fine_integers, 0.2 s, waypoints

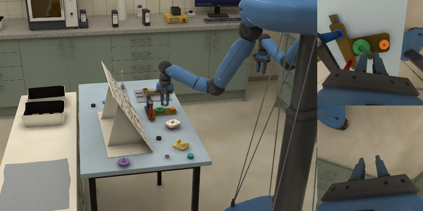R 600 -308 106, 0 0 -100, 94 34 0, 33. L 479 469 70, 0 0 -100, -57 -82 0, 20. Base. Camera -1462 1415 1065, 82 -38 -42, -42 -91 0
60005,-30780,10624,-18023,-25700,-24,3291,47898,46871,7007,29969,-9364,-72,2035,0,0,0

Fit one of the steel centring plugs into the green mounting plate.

59972,-30784,10644,-18023,-25700,-24,3291,49158,48256,6797,30783,-6155,-62,0,-11,9,1
